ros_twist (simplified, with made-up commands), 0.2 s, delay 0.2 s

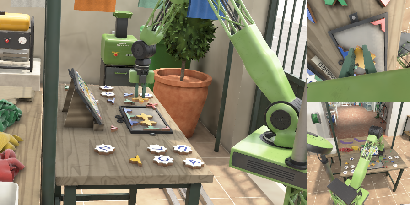R 742 10 61, 0 0 -100, -73 -69 0, 21. Base. Camera -396 1800 699, 49 -82 -29, -84 -53 9

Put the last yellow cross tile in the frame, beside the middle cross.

twist: {linear: {x: -0.005, y: -0.001, z: 0.002}, angular: {x: 0.00, y: 0.00, z: 0.00}}
gripper: {position: 0.009}
cmd_vel: {linear: {x: 0.000, y: 0.000}, angular: {z: 0.00}}
